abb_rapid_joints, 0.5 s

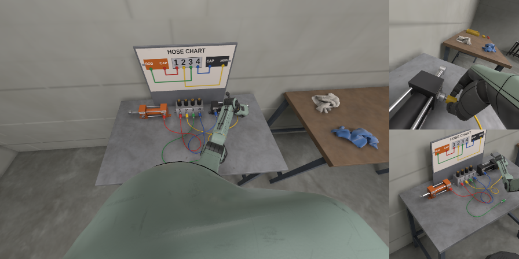R joints 42 35 60 -28 -65 77, 587 -555 55, 32 -10 -94, -29 -96 0, 5, tips 19 38 148, 22 71 150, 8 54 76, -14 52 67. Torso joints 724. Base. Head -20 57. Camera 94 -24 831, 51 -19 -84, -35 -94 0
MoveAbsJ [42.2,35.5,59.8,-28.3,-64.6,76.6], vmax, fine, tool0;
g_MoveTo 5.5;
Set_thumb [19.2,38.0,148.1];
Set_index [22.1,71.3,149.9];
Set_middle [8.1,54.0,76.0];
Set_ring [-13.7,51.9,67.4];
Set_torso [724.4];
Set_base [0.0,0.0,0.0];
Set_head [-20.3,57.4];

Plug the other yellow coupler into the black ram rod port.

MoveAbsJ [42.5,34.7,61.1,-28.0,-64.8,76.2], vmax, fine, tool0;
g_MoveTo 9.5;
Set_thumb [18.9,34.6,148.3];
Set_index [22.5,74.7,150.1];
Set_middle [8.1,53.2,76.5];
Set_ring [-13.5,51.2,67.6];
Set_base [0.1,0.0,0.0];
